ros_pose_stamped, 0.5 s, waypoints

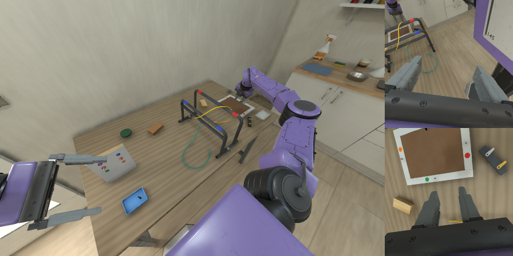R 478 -752 175, 23 -26 -94, -97 -3 -23, 36. L 324 46 380, -29 -83 -47, -82 47 -33, 94. Camera 112 -50 670, 53 -43 -73, -63 -78 0
right_pose: {position: {x: 0.4781, y: -0.7521, z: 0.1754}, orientation: {x: 0.695, y: -0.697, z: 0.176, w: 0.012}}
right_gripper: {position: 0.0360}
left_pose: {position: {x: 0.3243, y: 0.0464, z: 0.3797}, orientation: {x: 0.354, y: -0.779, z: 0.373, w: 0.358}}
left_gripper: {position: 0.0940}

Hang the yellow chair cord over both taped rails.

right_pose: {position: {x: 0.4479, y: -0.7465, z: 0.2938}, orientation: {x: 0.694, y: -0.698, z: 0.174, w: 0.013}}
left_pose: {position: {x: 0.3241, y: 0.0466, z: 0.3798}, orientation: {x: 0.354, y: -0.779, z: 0.373, w: 0.357}}
